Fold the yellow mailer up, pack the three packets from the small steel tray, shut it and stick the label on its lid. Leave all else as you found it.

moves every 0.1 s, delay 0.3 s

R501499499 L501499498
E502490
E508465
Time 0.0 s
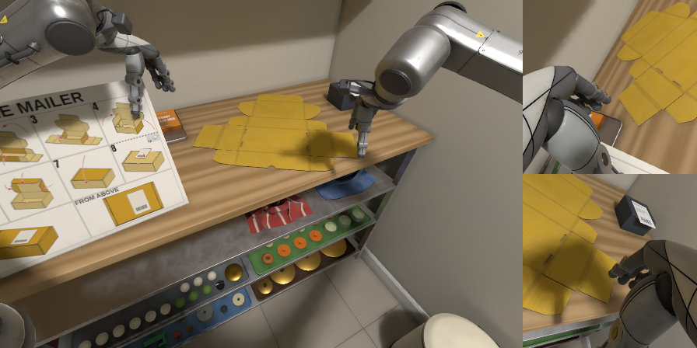C542 R562580372500600500521500598104t509490633i525612635m507613635r489613631e627541296 L442556375500600500479500402104t509510633i525388635m506387635r489387631e371545305 E513542

E514435
E519416
E518418
E513442
hold
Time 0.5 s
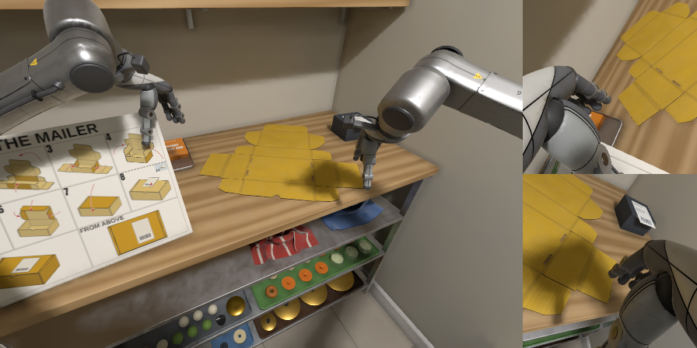C533 R567584368500600500525500597104t509490633i525612635m507613635r489613631e629545290 L448560376500600500475500403104t509510633i525388635m506387635r489387631e374549308 E515533

hold
hold
hold
hold
hold
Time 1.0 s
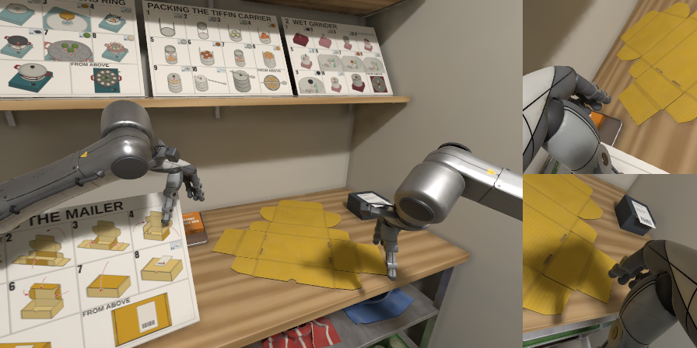C519 R575590363500600500530500595104t509490633i525612635m507613635r489613631e633551282 L456566377500600500470500405104t509510633i525388635m506387635r489387631e378555314 E518519

E499502
E491517
E477545
E462574
E453590
E457583
E470557
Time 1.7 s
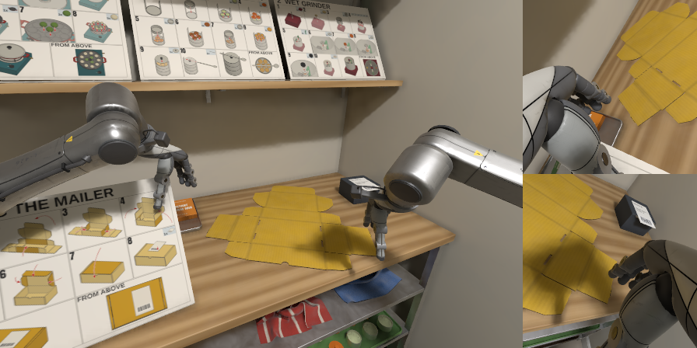C524 R568588367500600500526500597104t509490633i525612635m507613635r489613631e630548289 L449564375500600500474500403104t509510633i525388635m506387635r489387631e374553308 E515524

hold
hold
hold
hold
hold
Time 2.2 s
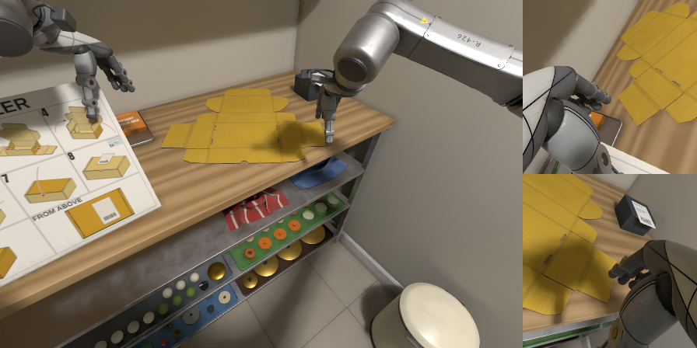C544 R542580378500600500508500600104t509490633i525612635m507613635r489613631e617541312 L423556366500600500492500400104t509510633i525388635m506387635r489387631e362545286 E505544

hold
L501498499
R501496498e499498501 L501495499e501498502
R501490498e499492501 L501489499e501492502
R501482499e499485501 L500482499e501485503
R501476499e499479501 L501476498e502480503
R501472499e498476501 L501472498e502478504
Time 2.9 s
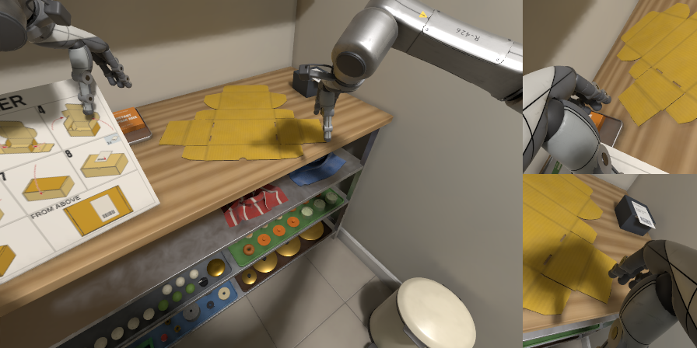C544 R541580378500600500508500600104t509490633i525612635m507613635r489613631e617541313 L423555365500600500492500400104t509510633i525388635m506387635r489387631e362545286 E505544

R501474498e499478501 L501474498e502480504
R500476499e499479501 L501476499e502480504
R500478499e499479501 L501477499e501479503
R501476499e499478501 L501476499e501478502
R501475498e499478500 L501475498e501478503
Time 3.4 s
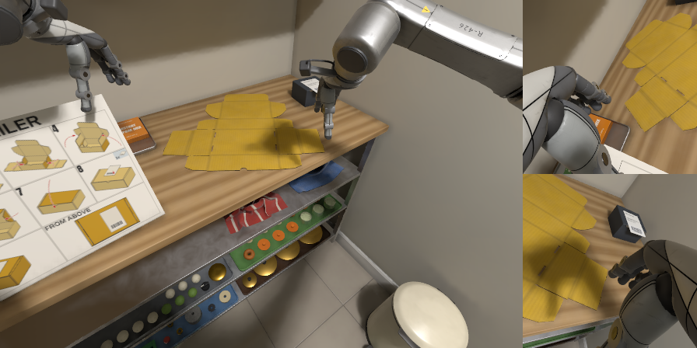C544 R541578378500600500508500600104t509490633i525612635m507613635r489613631e616541313 L423554365500600500492500400104t509510633i525388635m506387635r489387631e362545286 E505544

R501478498e499480501 L501478498e501481503
R501479499e499481501 L500478499e501481503
R501478499e499479501 L501477499e501479503
R501476499e499478501 L501476499e501478503
R501478498e499479501 L501478498e501479502
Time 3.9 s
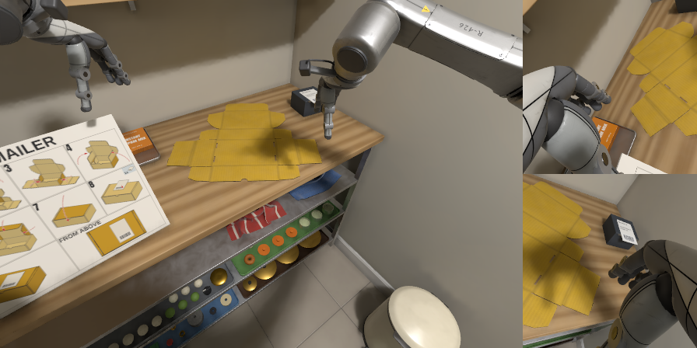C544 R541578378500600500508500600104t509490633i525612635m507613635r489613631e616541313 L423554365500600500492500400104t509510633i525388635m506387635r489387631e362545286 E505544

R501483498e499482501 L501482498e500481501
R501490499e499489501 L501489498e500490501
L501496499e500497501
R501499499 Le502503504
hold
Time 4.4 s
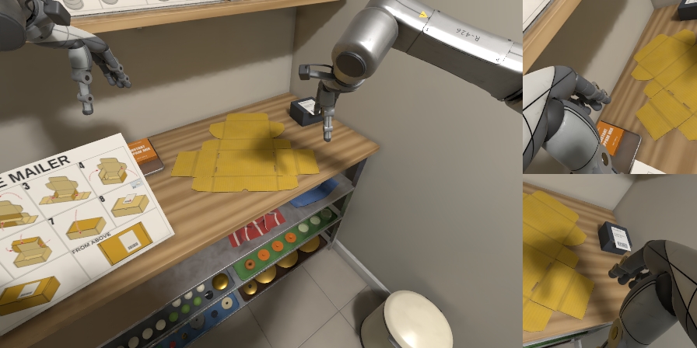C544 R541580378500600500508500600104t509490633i525612635m507613635r489613631e617541313 L423556365500600500492500400104t509510633i525388635m506387635r489387631e362546286 E505544

hold
hold
B501498502
B505490509
B512477520
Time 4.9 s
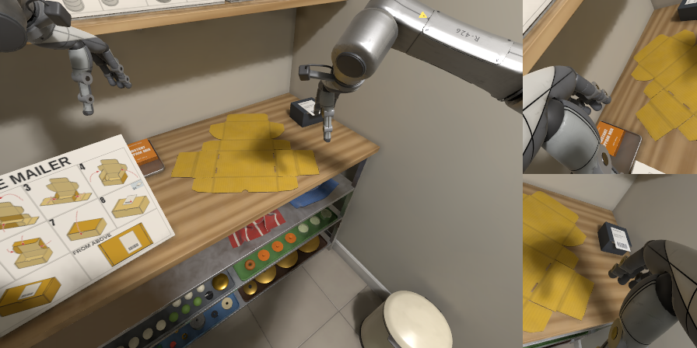C544 R541580378500600500508500600104t509490633i525612635m507613635r489613631e617540313 L423556365500600500492500400104t509510633i525388635m506387635r489387631e362545285 E505544

B518465532
B524455540
B528449546
B530445550
B530445551
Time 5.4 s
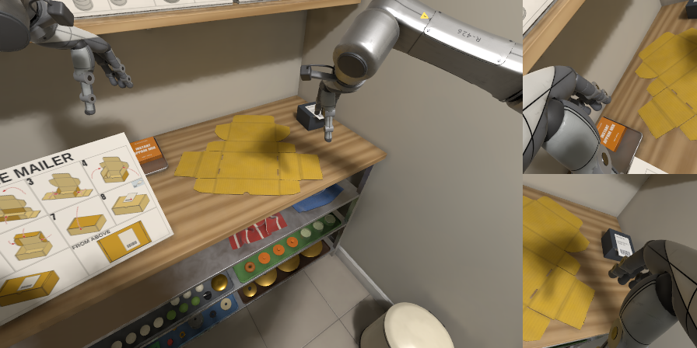C544 R542580379500600500508500600104t509490633i525612635m507613635r489613631e617541310 L424556366500600500492500400104t509510633i525388635m506387635r489387631e362545288 E505544

B528448548
B525454542
B520462534
B514473524
B507486513
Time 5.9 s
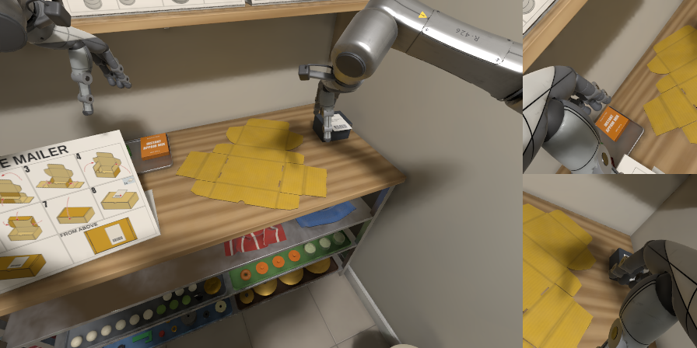C544 R541580378500600500508500600104t509490633i525612635m507613635r489613631e615540310 L422556365500600500492500400104t509510633i525388635m506387635r489387631e360545287 E505544

hold
hold
hold
hold
hold
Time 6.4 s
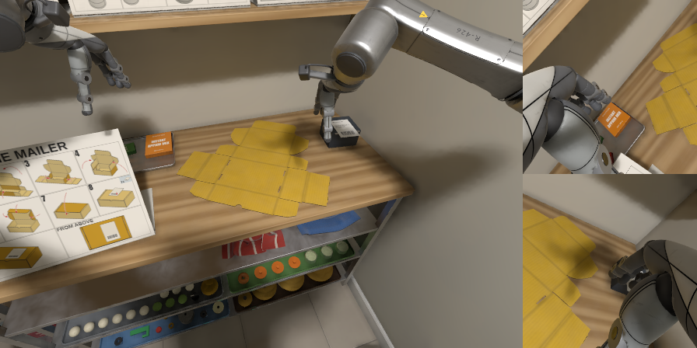C544 R541580378500600500508500600104t509490633i525612635m507613635r489613631e616540312 L422555365500600500492500400104t509510633i525388635m506387635r489387631e361545285 E505544

hold
hold
hold
hold
hold
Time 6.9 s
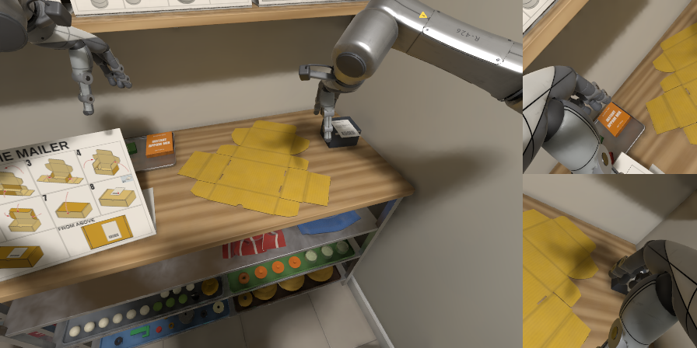C544 R541580378500600500508500600104t509490633i525612635m507613635r489613631e616540313 L423556365500600500492500400104t509510633i525388635m506387635r489387631e361545285 E505544

hold
L503502501499499499500
L506508506497497497500e505505510
L511516514495494494500e509505516
L517525521492492492500e513507522
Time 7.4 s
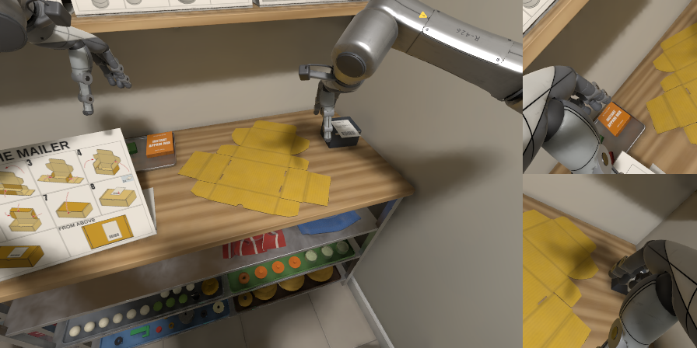C544 R541580378500600500508500600104t509490633i525612635m507613635r489613631e617540313 L423556366500600500492500400104t509510633i525388635m506387635r489387631e362545286 E505544

L523534527490489491500e518511529
L528541531488486491500e522510533
L532547532487483492500e527507537
L535553532487481494500e532505539
L537556532488479497500e537502540
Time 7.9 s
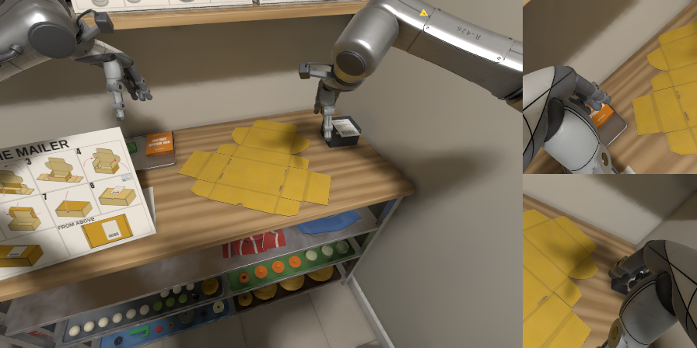C544 R541579378500600500508500600104t509490633i525612635m507613635r489613631e617540313 L431568376514598487506486401104t509510633i525388635m506387635r489387631e367547294 E505544

L534556531490478501500e541501539
L530554529493478504500e543498537
L523548527496479507500e543494532
Re498501501 L516541525499480509500e543491529
L510532523502481510500e541490524
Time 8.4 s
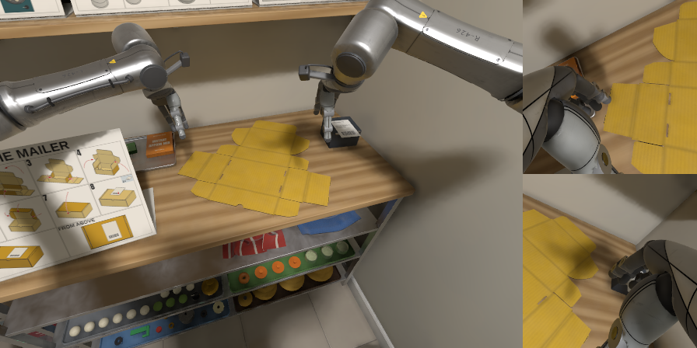C544 R541580378500600500508500600104t509490633i525612635m507613635r489613631e617540312 L448597392528592472538463415104t509510633i525388635m506387635r489387631e383549313 E505544

L504523522505483510500e539490521
L500513519506486509500e533490516
L498507515505490508500e527494512
L498503510504493506500e520496508
L499501505503496503500
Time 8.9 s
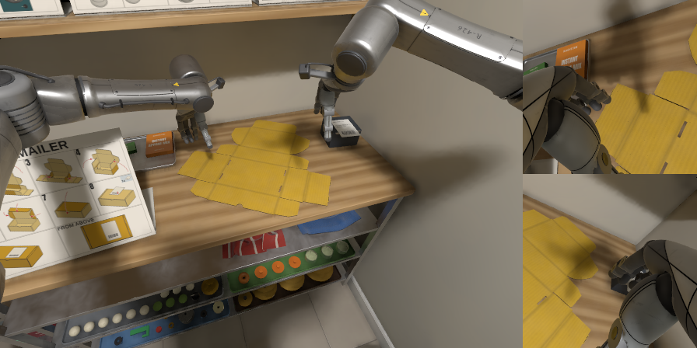C544 R541579378500600500508500600104t509490633i525612635m507613635r489613631e616539312 L454615406521596480569471433104t509510633i525388635m506387635r489387631e403543327 E505544

L499500501
hold
hold
hold
hold
L500498497
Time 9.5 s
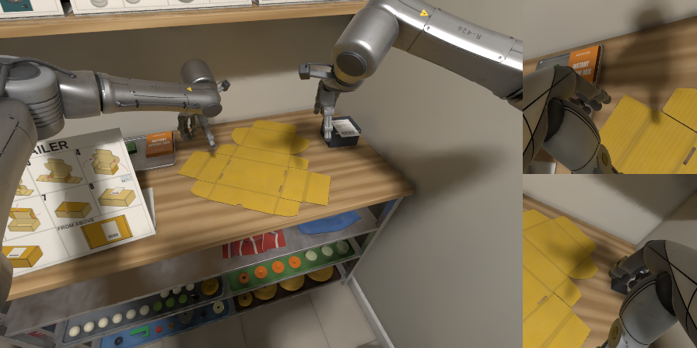C544 R541579378500600500508500600104t509490633i525612635m507613635r489613631e616539312 L453617410516598487576479439104t509510633i525388635m506387635r489387631e410541330 E505544

hold
L500498498
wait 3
R499500498500500501500
R494503497499501503500
R488508496498501507500
R480513495497502512500e497512503
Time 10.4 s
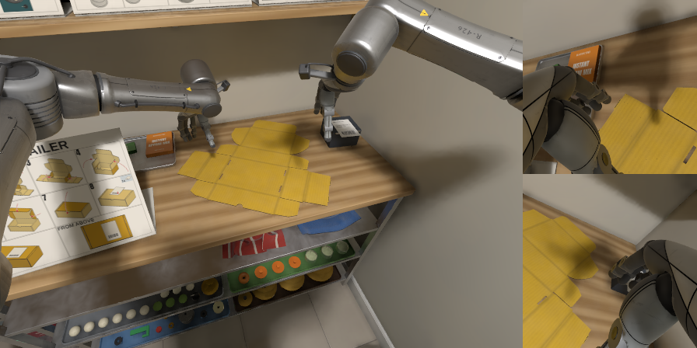C544 R541579378500600500508500600104t509490633i525612635m507613635r489613631e616539312 L453616410516598487576479439104t509510633i525388635m506387635r489387631e410541330 E505544

R472516493495504517500e494514505
R465519490492506521500e493519506
R458522487490508525500e493525505
R453521484487510530500e493527504
R449520482483512534500e492533503
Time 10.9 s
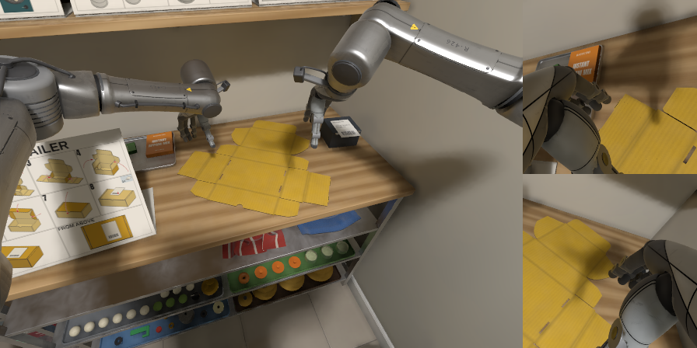C544 R532585376484599495511507599104t509490633i525612635m507613635r489613631e615544313 L453617410516598487576479439104t509510633i525388635m506387635r489387631e410541330 E505544

R446517481479516537500e490536503
R444511481474519539500e490538501
R445508481468522542500e489543499
R449503485463526543500e488547496
R455500491457528544500e486549494
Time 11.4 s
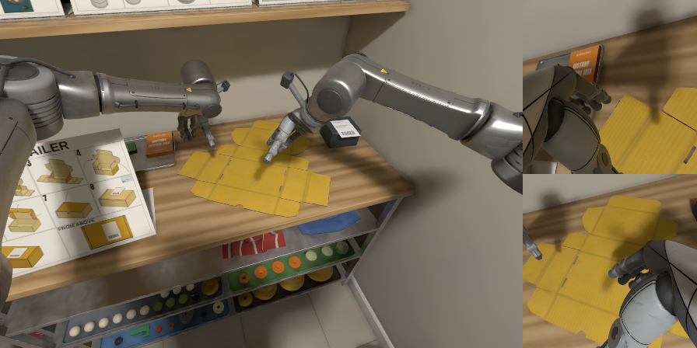C544 R505595367433572480517542589104t509490633i525612635m507613635r489613631e612558315 L453617410516598487576479439104t509510633i525388635m506387635r489387631e410541330 E505544

R462498498451530545500e485550491
R470499507445532546500e483553488
R479501515439533548500e481554484
R488505524434534551500e478554481
R499508533433535552500e475551480
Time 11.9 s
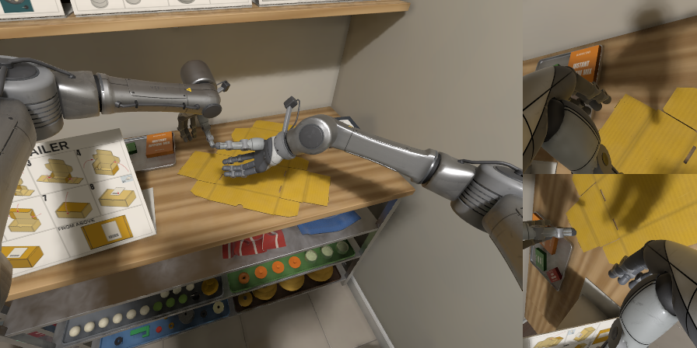C544 R478593362400493499493595532104t509490633i525612635m507613635r489613631e605580313 L453617410516598487576479439104t509510633i525388635m506387635r489387631e410541330 E505544

R509511539437534551500e473544482
R517510542444534547500e472534487
R521510542451533540500e472523493
R521515536457531529500e473513499
R518517527462528521500e474505504
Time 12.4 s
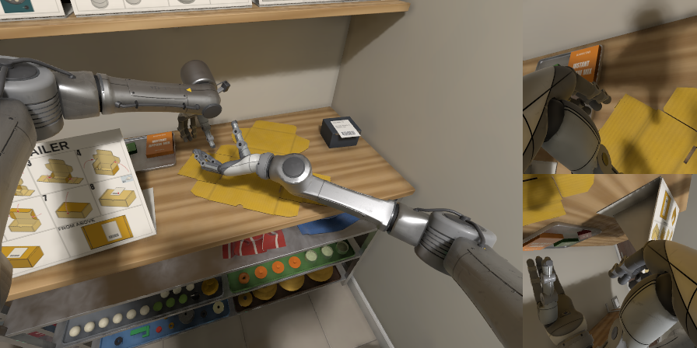C544 R475595381451471582416543466104t509490633i525612635m507613635r489613631e594604306 L453617410516598487576479439104t509510633i525388635m506387635r489387631e410541330 E505544

R512522515464524513500e475499508
R506527502463519506500e476496509
R500531488463513501500e477494509
R495533475463508498500e478493509
R492531465464504495500e480492509
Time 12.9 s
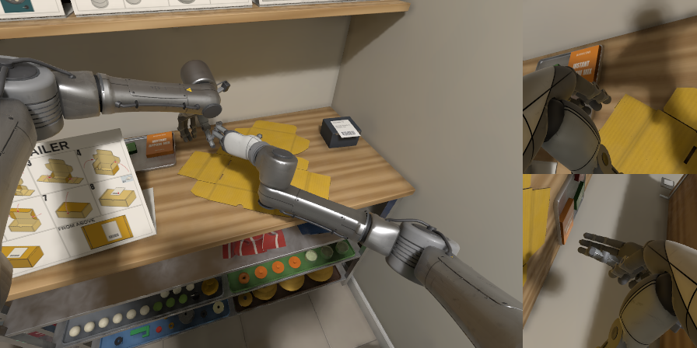C544 R486606399503533594402482509104t509490633i525612635m506613635r489613631e582609306 L453617410516598487576479439104t509510633i525388635m506387635r489387631e410541330 E505544

R492526459466501494500e481491509
R495519457467499494500e485491508
R501512459469498495500e488492507
R511502469471500499500e495493506
R522492487475506504500e503494504
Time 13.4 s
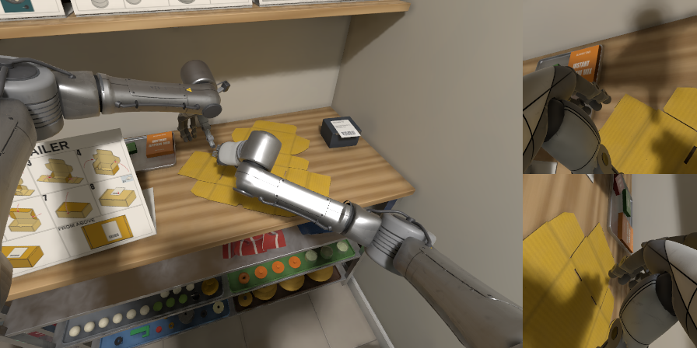C544 R485625384518582555404501529104t509490633i525612635m507613635r489613631e572607309 L453617410516598487576479439104t509510633i525388635m506387635r489387631e410541330 E505544

R533486507481513509500
R538484522488517512500
R538484527493517512500
R534486525496515510500
R529489521498512508500
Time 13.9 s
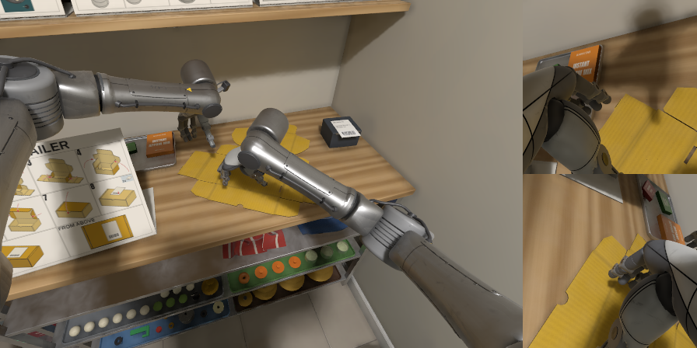C544 R492627372517598510406513531104t509490633i525612635m506613635r489613631e572604311 L453617410517598487576479439104t509510633i525388635m506387635r489387631e411541330 E505544

R521492514500509506500
R513495508500506503500
R506497503
hold
hold
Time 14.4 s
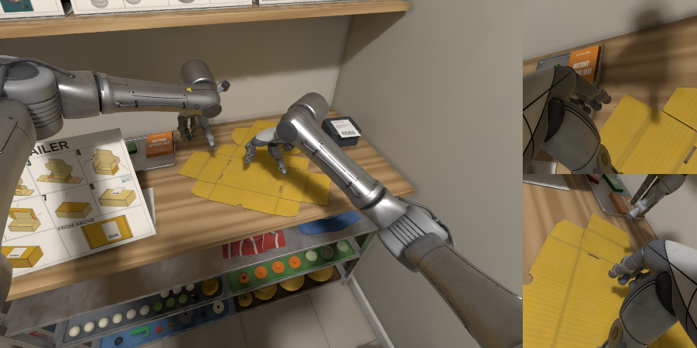C544 R507621383501600500415501553104t509490633i525612635m506613635r489613631e580604310 L453617410516598487576479439104t509510633i525388635m506387635r489387631e410541330 E505544

hold
hold
R501499498
R501498498
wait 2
R501499498
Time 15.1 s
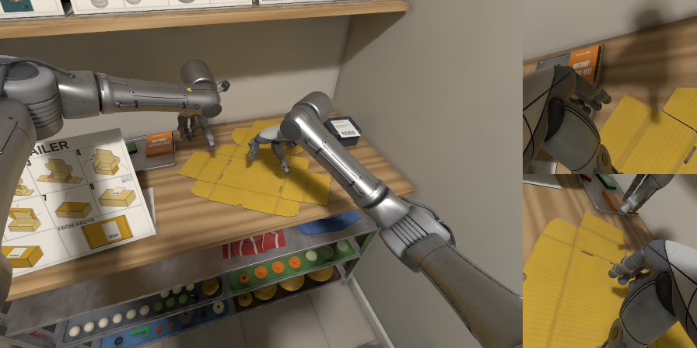C544 R508620384500600500416500554104t509490633i525612635m506613635r489613631e580604310 L453617410516598487576479439104t509510633i525388635m506387635r489387631e410541330 E505544

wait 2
Li498500500m499513500r500505501
Li495500500m498542489r499529498
Li493500500m499560463r499563474
Li494500500m501547448r500561447
Lm502521459r506534449
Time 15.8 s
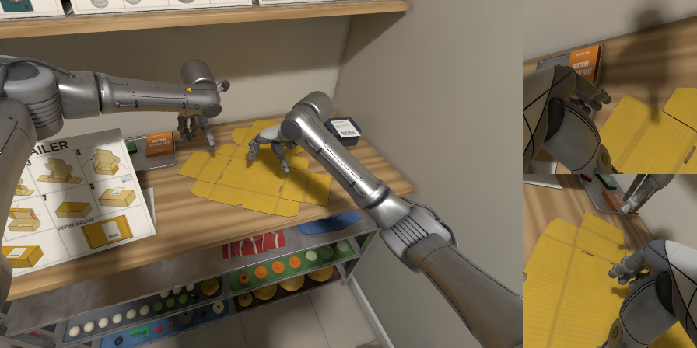C544 R508620384500600500416500554104t509490633i525612635m506613635r489613631e581604310 L453617410516598487576479439104t509510633i524388635m506391635r489388632e410541330 E505544

Lm501504481r502506470
Lr500501491
Lr500500494
hold
Ri498500500m499490500r500496501
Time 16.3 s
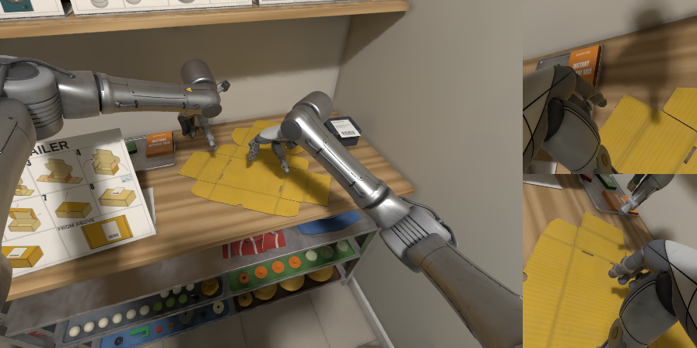C544 R508620384500600500416500554104t509490633i525612635m506613635r489613631e581604310 L453617410516598487576479439073t509510633i517388634m507453581r490457577e410541330 E505544

Ri495500500m498463491r499475499
Ri493500500m499442467r499439478
Ri494500499m501450451r500438450
Rr502463445
Rm501493482r502491464
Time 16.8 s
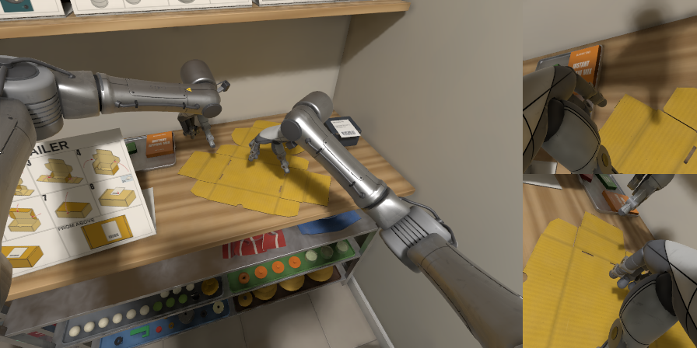C544 R508620384500600500416500554098t509490633i523612635m505597634r488604632e581604310 L453617410516598487576479439073t509510633i517388634m506453581r490457571e410541330 E505544

hold
Rm500500494r500500496
Lt500498501i499502501
R502510503 L502501502t501494501i500508501
R504528510 L503505507t502491501i500512501
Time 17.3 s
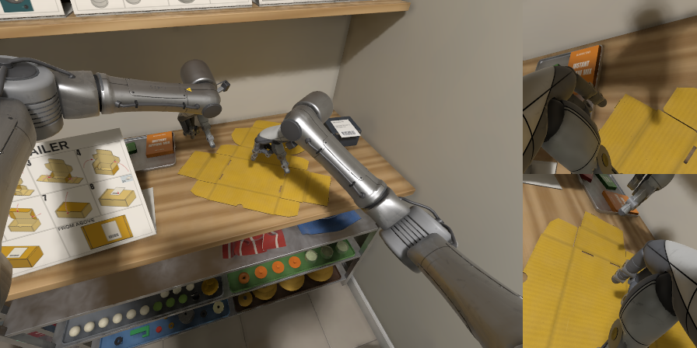C544 R508620384500600500416500554071t509490633i517608636m506547585r489543573e581604310 L453617410516598487576479439073t509510633i517388634m506453581r490457571e410541330 E505544

R506541515501500501500 L505508510t502490500i500512500
R506544516 L504509511i500510499
R505537511 L504508511i500510495
R503526504 L504508510t501498499i500510492
R501519500 L504508510t501495499i500510490
